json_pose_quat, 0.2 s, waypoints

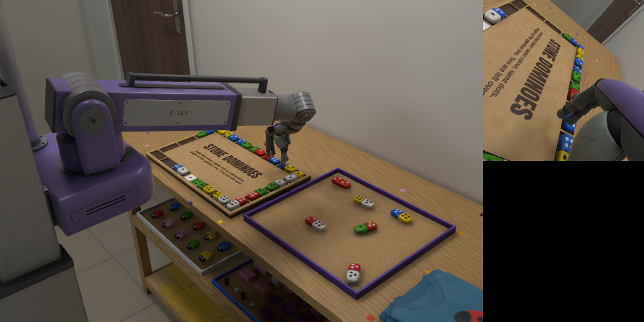R 597 22 84, 0 1 -100, 16 99 1, 55, tips 15 12 122, 23 82 123, 6 83 123, -9 31 78, -18 32 70. Base. Camera -303 -1089 883, 50 72 -49, 80 -60 -6
{"arm": {"position": [0.597, 0.022, 0.084], "rotation": [0.001, 0.081, 0.997, 0.004], "gripper": 0.055, "thumb": [0.015, 0.012, 0.122], "index": [0.023, 0.082, 0.123], "middle": [0.006, 0.083, 0.123], "ring": [-0.009, 0.031, 0.078], "little": [-0.018, 0.032, 0.070]}, "base": [0.000, 0.000, 0.000]}

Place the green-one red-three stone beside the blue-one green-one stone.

{"arm": {"position": [0.599, -0.046, 0.084], "rotation": [0.001, 0.094, 0.996, 0.000], "gripper": 0.056, "index": [0.023, 0.083, 0.123], "little": [-0.018, 0.033, 0.070]}}
